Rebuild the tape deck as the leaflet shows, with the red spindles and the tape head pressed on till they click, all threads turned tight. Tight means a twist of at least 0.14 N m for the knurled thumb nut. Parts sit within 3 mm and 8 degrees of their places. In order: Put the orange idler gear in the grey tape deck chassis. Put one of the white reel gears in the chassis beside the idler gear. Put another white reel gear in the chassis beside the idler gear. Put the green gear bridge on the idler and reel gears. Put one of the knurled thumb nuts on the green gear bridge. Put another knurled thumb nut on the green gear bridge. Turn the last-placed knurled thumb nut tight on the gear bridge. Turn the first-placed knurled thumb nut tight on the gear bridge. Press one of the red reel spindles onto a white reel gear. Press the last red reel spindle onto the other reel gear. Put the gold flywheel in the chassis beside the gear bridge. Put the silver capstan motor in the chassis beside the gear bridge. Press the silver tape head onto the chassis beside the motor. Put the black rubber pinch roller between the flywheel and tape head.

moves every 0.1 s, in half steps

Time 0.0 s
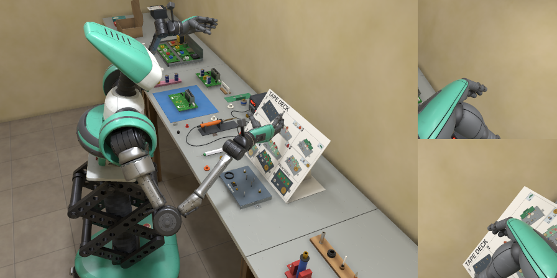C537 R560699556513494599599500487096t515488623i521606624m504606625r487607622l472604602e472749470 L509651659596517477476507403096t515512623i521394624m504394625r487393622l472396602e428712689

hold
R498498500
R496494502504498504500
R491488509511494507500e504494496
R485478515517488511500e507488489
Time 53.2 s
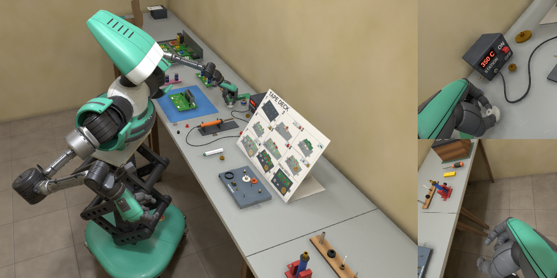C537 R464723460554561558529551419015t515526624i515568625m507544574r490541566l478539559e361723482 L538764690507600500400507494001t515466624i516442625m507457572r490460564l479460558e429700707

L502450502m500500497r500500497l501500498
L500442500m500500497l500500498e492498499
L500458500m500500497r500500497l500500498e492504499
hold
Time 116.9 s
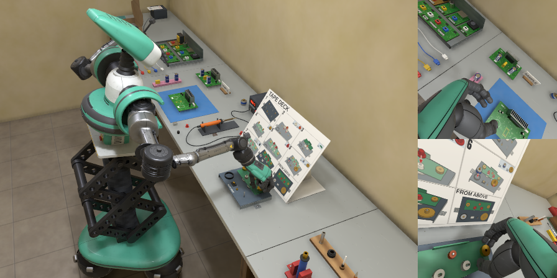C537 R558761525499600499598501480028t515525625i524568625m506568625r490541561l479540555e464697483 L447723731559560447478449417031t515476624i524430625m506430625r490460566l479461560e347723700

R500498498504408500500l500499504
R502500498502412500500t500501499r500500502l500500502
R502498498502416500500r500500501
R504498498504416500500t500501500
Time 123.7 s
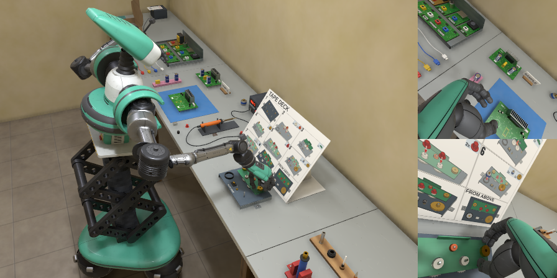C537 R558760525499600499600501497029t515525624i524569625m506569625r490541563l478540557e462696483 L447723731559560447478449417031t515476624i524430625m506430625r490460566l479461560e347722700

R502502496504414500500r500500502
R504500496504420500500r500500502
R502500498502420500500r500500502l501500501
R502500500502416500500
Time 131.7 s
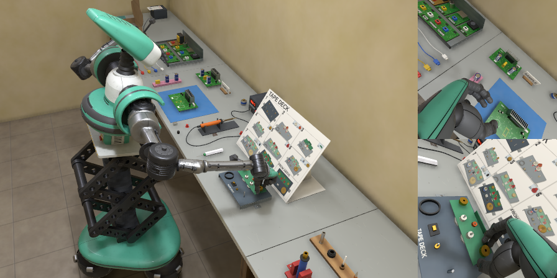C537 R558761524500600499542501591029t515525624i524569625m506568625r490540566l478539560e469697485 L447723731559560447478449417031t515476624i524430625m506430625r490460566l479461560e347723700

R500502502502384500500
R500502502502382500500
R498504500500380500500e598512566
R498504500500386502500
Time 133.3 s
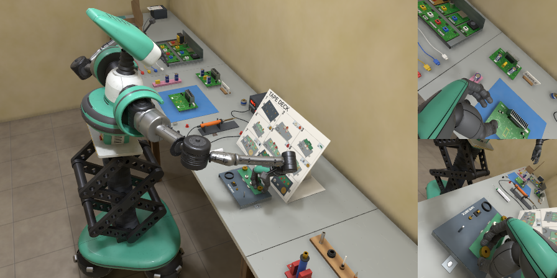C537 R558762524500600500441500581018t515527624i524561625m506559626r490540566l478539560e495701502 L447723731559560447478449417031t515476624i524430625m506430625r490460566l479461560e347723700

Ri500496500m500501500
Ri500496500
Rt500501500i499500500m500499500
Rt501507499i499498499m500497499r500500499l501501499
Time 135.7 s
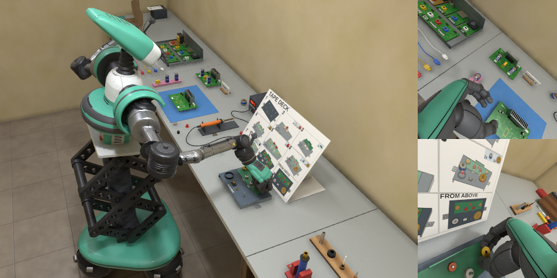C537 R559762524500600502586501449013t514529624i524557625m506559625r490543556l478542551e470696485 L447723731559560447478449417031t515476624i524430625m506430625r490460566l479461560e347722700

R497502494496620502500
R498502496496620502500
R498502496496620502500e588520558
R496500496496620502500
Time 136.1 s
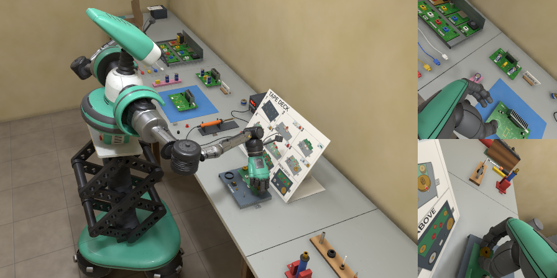C537 R559762524501600501520501402013t514529624i524556625m506558625r490543556l478542551e487701495 L447723731559560447478449417031t515476624i524430625m506430625r490460566l479461560e347722700

R496500498496616504500
R496500498498582504500
hold
R496500498500508502500t505515496i499495498
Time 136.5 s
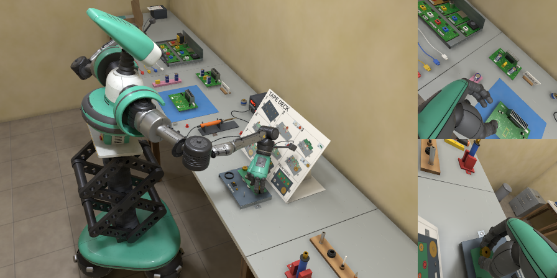C537 R559762523501600500464500407013t514529624i524556625m506558625r490543556l478542551e496703503 L447723731559560447478449417031t515476624i524430625m506430625r490460566l479461560e347723700

hold
hold
hold
R500494502t502513496i499495498m500495498
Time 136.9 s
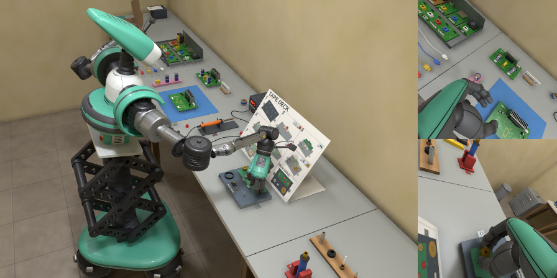C537 R558762523500600500464500407013t516529624i524557625m506558625r490543556l478542551e496703503 L447723731559560447478449417031t515476624i524430625m506430625r490460566l479461560e347723700

R501490506500494500500t501505499i499498499m500498499e502490502
R503490506500454500500t500499500i499500500m500501500e484484483
R500492504500412500500i500500499
R498496502502388500500t499497500i500501500m500500499
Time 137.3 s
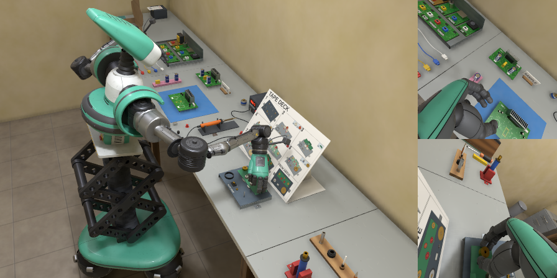C537 R559761524500600500503500400017t516528624i524559625m506561626r490543556l478542551e493701499 L447723731559560447478449417031t515476624i524430625m506430625r490460566l479461560e347722700

R496498502502382500500t499497500i500501500m500501499
R498498502502382500500t500495500i500504500m500504500
R498500502500382500500t500496500i500509500m500508500r500498504l500499501
R498500500500384500500t500499500i500509499m500509500r500499504l501498505
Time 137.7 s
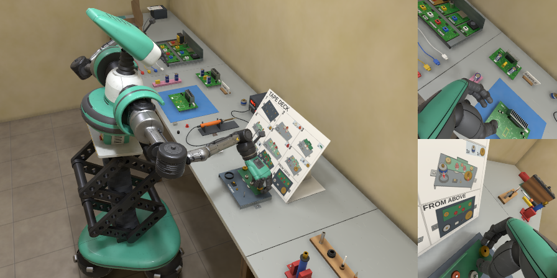C537 R558761524500600500577500436028t516523624i524566625m506566625r490542558l478541551e476698488 L447723731559560447478449417031t515476624i524430625m506430625r490460566l479461560e347722700

R498500500502386500500t499501500i500505500m500504500r500498507l500498504e410488464
R500500498502392500500l501498504
R500500498504400500500i500499500r500499505l501499505
R500500498502408502500t500501500r500500502l501500504
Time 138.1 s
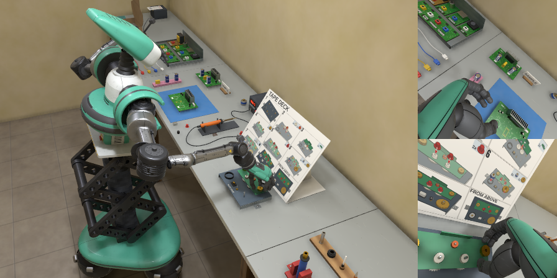C537 R558761525499600499600501505029t515525624i524569625m506569625r490540565l479539558e462696483 L447723731559560447478449417031t515476624i524430625m506430625r490460566l479461560e347723700

R502498498502416500500r500500502
R502500498504418500500l500500501
R502500496504418500500
R502500498502416500500
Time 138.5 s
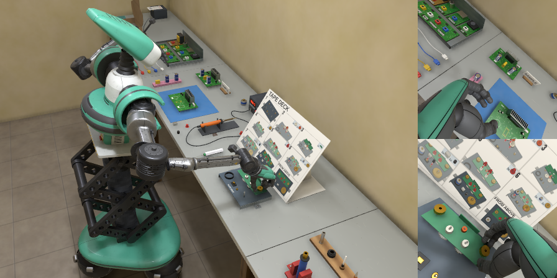C537 R558761524500600500585501553028t515525624i524569625m506569625r490540566l479539559e461695483 L447723731559560447478449417031t515476624i524430625m506430625r490460566l479461560e347723700

R502502500502412500500
R500502502502402500500
R500502502502390500500
R500502502502382500500
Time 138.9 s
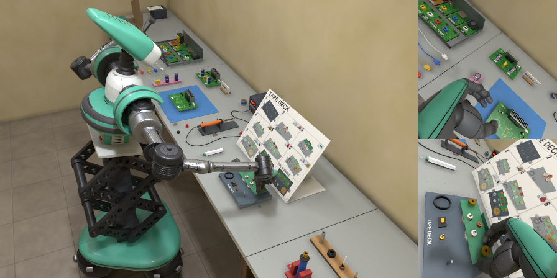C537 R558761524500600500522500597028t515525624i524569625m506569625r490540566l479539559e473698486 L447723731559560447478449417031t515476624i524430625m506430625r490460566l479461560e347723700

R500502502502380500500
R500502502500382500500
R500502500500388500500
R498502500498424502500e559504551
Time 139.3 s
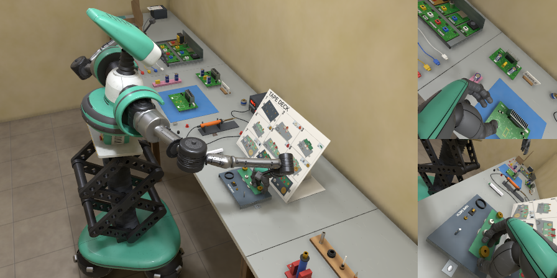C537 R558762524501600501453500588028t515525624i524569625m506568625r490540566l479539559e492701499 L447723731559560447478449417031t515476624i524430625m506430625r490460566l479461560e347723700

R498502500498466502500
hold
hold
hold
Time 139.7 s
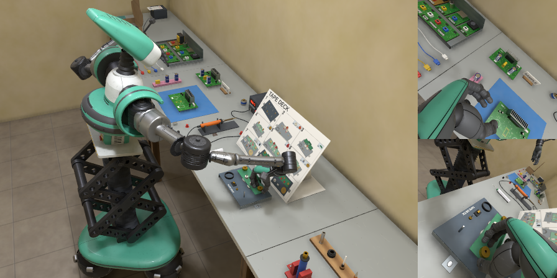C537 R558762524500600501440500580028t515525624i524569625m506568625r490540566l479539559e495701502 L447723731559560447478449417031t515476624i524430625m506430625r490460566l479461560e347723700

hold
Rt500505500i500496500m500495500
hold
Rt500505500i500496500m500495500
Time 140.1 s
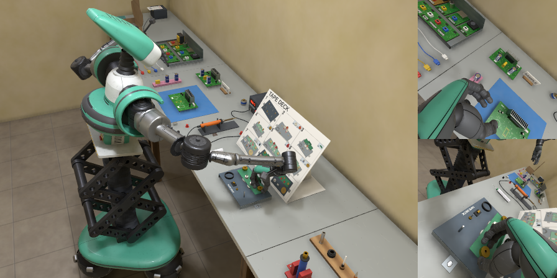C537 R558762524500600500440500580022t515528625i524565625m506564625r490540566l479539559e495701502 L447723731559560447478449417031t515476624i524430625m506430625r490460566l479461560e347723700

Rt500499500i500496500m500495500
Rt500499500i500496500m500495500
Ri500496500m500495500
Ri500496500m500495500
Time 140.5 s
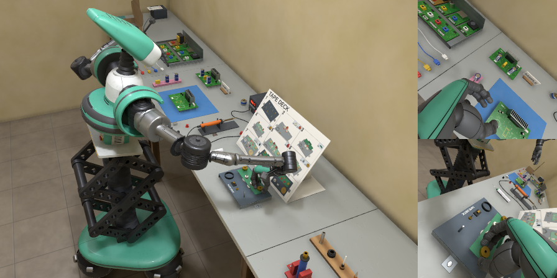C537 R558762525500600500440500580018t515527625i524561625m506559626r490540566l479539559e495701502 L447723731559560447478449417031t515476624i524430625m506430625r490460566l479461560e347723700

Ri500496500m501500500
Ri500495500
Ri500495500
Rt500507498i499499499m499496498
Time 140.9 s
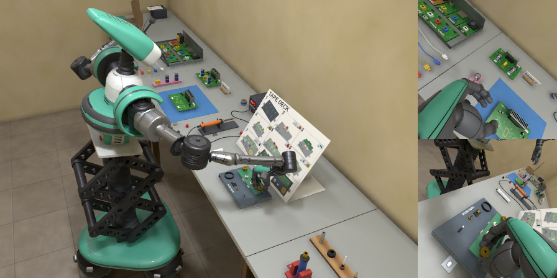C537 R558762525500600500440500580017t515527625i525558626m507560626r490540566l479539559e495701502 L447723731559560447478449417031t515476624i524430625m506430625r490460566l479461560e347723700

Rt501513497i498497498m499493497r500500498l500501498
Rt501515496i498495497m499492497r500500497l501500497
Rt501511497i499495498m500494498l501500497
R500500500500522500500r500500497l501501497
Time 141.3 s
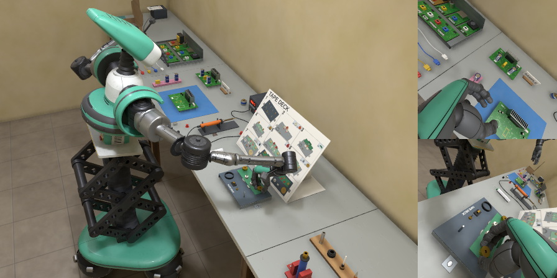C537 R558762525500600500441500581014t515529624i524558625m506558625r490540563l479539556e495701502 L447723731559560447478449417031t515476624i524430625m506430625r490460566l479461560e347723700

R500500500498564500500t501510498r500500497l501500498
R500500500498600500500t501511497m500494498l500500498
R500502500500616498500t502513497i499494498m500493497r500500497l500500498
R502502500500618498500t502514496l500500498
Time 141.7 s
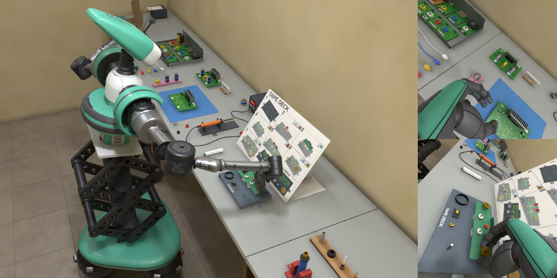C537 R558762525500600499495501600014t514529624i524558625m507558625r490540560l479539554e483700492 L447723731559560447478449417031t515476624i524430625m506430625r490460566l479461560e347723700

R502502502500618500500m499492497r500501497l500501498
R502502502500614500500
R502502500500602498500t505515496l500501499e431488474
R500502500500592498500
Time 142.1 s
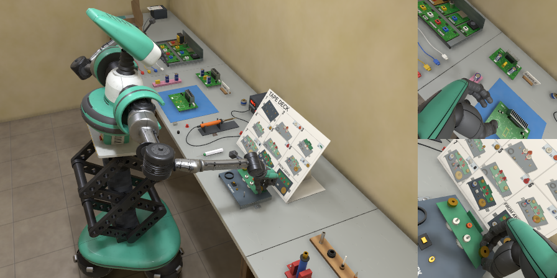C537 R559762524500600499572501569012t507530623i524558625m506556625r490541557l479541552e466696484 L447723731559560447478449417031t515476624i524430625m506430625r490460566l479461560e347723700

R498502500500588500500t512514497i498493498m500494498r499501499l500501499
R496502502500584500500t514514497m500497499
R497502506500582500500t517512497m500498499r500501499l500501499
R495502509500586500500t511512497i498491497m500496498r500502499
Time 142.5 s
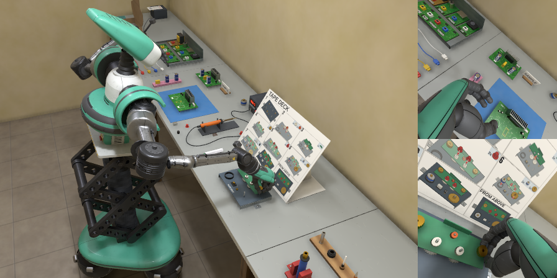C537 R560762523500600499597500524005t504536622i524559625m506552624r490542557l478542551e461694483 L447723731559561447478449417031t515476624i524430625m506430625r490460566l479461560e347722700

R495502509500592500500
R499502508500598498500
R499502508498606500500
R499502508498614500500
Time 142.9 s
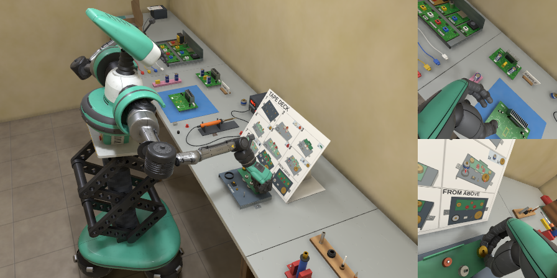C537 R559762522500600500586500449003t506537622i524558625m506551623r490543556l478542551e468695484 L447723731559560447478449417031t515476624i524430625m506430625r490460566l479461560e347722700

R501502506498618500500
R501500506498618500500
R503500506498618500500e594526558
R503500508498618500500
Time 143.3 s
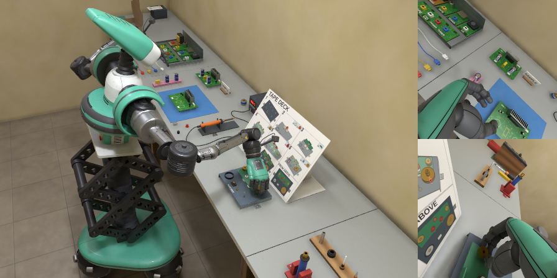C537 R558762523500600501520501402002t505537622i524557625m506551623r490543556l478542551e485701493 L447723731559560447478449417031t515476624i524430625m506430625r490460566l479461560e347722700

R505498506496618500500
R505498506498602500500
R506498503498560500500
hold
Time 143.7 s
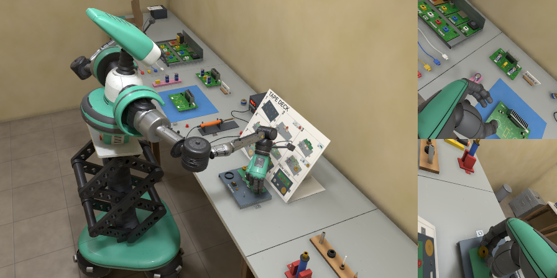C537 R557762523500600500464500407003t505537621i524558625m506552623r490543556l478542551e495704502 L447723731559560447478449417031t515476624i524430625m506430625r490460566l479461560e347722700

hold
R510492503i498491498m500496499e507488505
R512488505500494500500t511506500i498495499m499500500r500499501l500499501e504484504
R512490505502456500500t510497501i499502499m500508501r500498504l501498503e487484485
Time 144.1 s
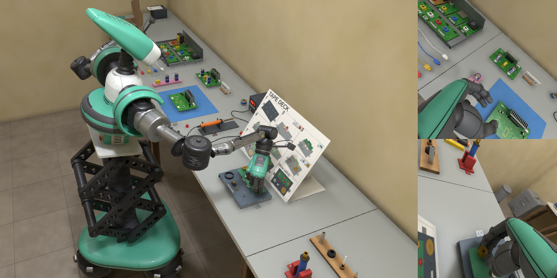C537 R557762524500600500468499405005t505537622i524559626m506554625r490543556l478541551e496702503 L447723731559560447478449417031t515476624i524430625m506430625r490460566l479461560e347722700

R510492503502412500500t510490503i500508499m500514501r500499506l500499505e458486460
R506494501502388500500t510489502i500508499m501514500r500498508l501498507e437488445
R502498502502382500500t507492501i500508499m501511500
R498500500502382500500t502496500i500504500m500504500l501499504
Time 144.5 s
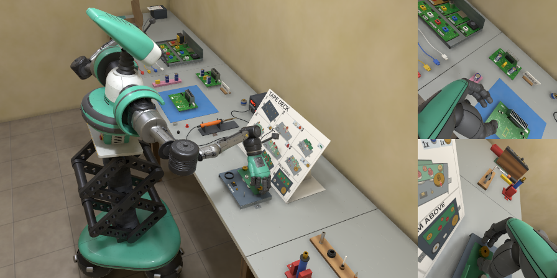C537 R559761524500600500543501410029t516525624i524569625m507569625r490540565l479539558e485700493 L447723731559560447478449417031t515476624i524430625m506430625r490460566l479461560e347722700

R496500500500382500500t500499500i500501500r500500502
R498500500500382500500t499501500m500499500e405484452
R498500500502382500500m500499500
R498500500504390500500
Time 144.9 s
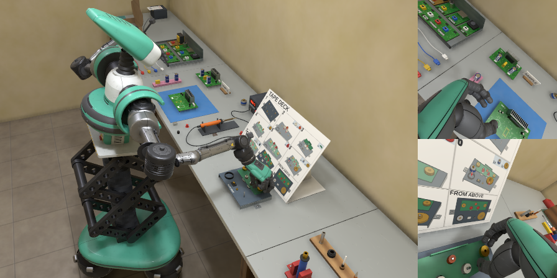C537 R558761524499600499596501471029t515525624i524569625m506569625r490540566l479539560e467697484 L447723731559560447478449417031t515476624i524430625m506430625r490460566l479461560e347723700

R498498500504400500500
R500498498502408500500
R500498498502414500500
R502500498502418500500
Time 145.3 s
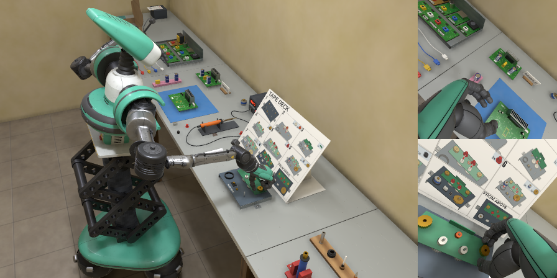C537 R558761524499600499594501534028t515525624i524569625m506569625r490540566l479539560e460694482 L447723731559560447478449417031t515476624i524430625m506430625r490460566l479461560e347722700

R502500498504418500500
R502502500504414500500
R502500500502412498500
R500502502502402498500
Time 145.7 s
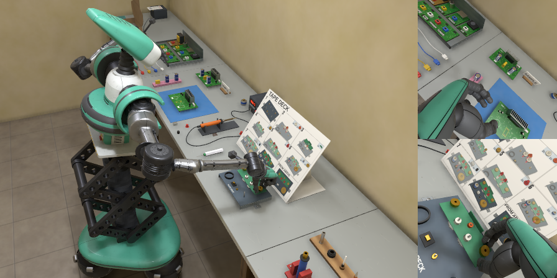C537 R558761524499600499565501576028t515525624i524569625m506569625r490540566l479539560e466696484 L447723731559560447478449417031t515476624i524430625m506430625r490460566l479461560e347722700

R500502502502390500500
R500502502502382500500
R500502502502380500500
R500502502500382500500
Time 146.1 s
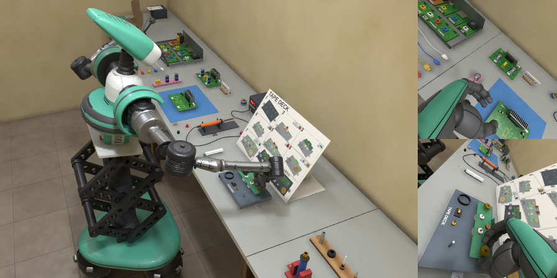C537 R558762524501600501481499598028t515525624i524569625m506568625r490540566l479539560e483700492 L447723731559560447478449417031t515476624i524430625m506430625r490460566l479461560e347722700

R498502502500388502500e593510572
R498502500498424502500
R500500500498466500500
hold
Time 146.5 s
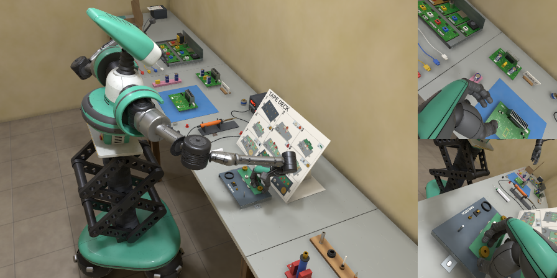C537 R558762525500600501440500580028t515525624i524569625m506568625r490540566l479539560e495701502 L447723731559560447478449417031t515476624i524430625m506430625r490460566l479461560e347722700

R498500498
Rt500502500i500499500m500498500
Rt500504500i500496500m500496500
Rt500504500m500496500
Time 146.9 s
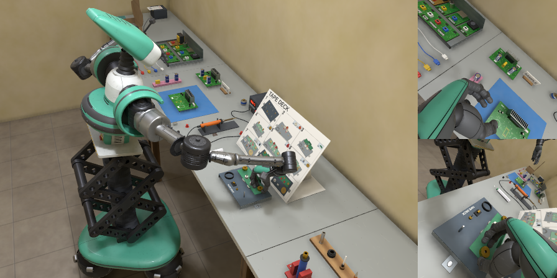C537 R558762524500600500440500580024t515527624i524567625m506566625r490540566l479539560e495701502 L447723731559560447478449417031t515476624i524430625m506430625r490460566l479461560e347722700

Rt500504500i500496500m500496500
Rt500499500i500496500m500496500
Ri500496500m500496500
Ri500496500m500496500
